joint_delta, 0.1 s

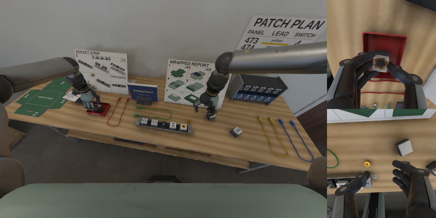R joints 114 39 -126 106 -65 12 -107, 520 -234 897, 0 0 -100, -16 -99 0, 52, tips 0 -36 145, 23 33 146, 0 34 147, -23 34 147. L joints 98 45 -124 61 -66 18 -80, 613 466 831, 1 -1 -100, 99 -14 1, 28, tips 0 21 143, 23 -23 146, 0 -25 147, -23 -12 143. Torso joints 700. Base. Head 0 52. Camera 131 1 1419, 61 0 -79, 0 -100 0

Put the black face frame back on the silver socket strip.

R500500500500500500500499i500500500m500500500r500500500 L503500500500498501499485t500476490i500519494m500522492r500499501 B500500500
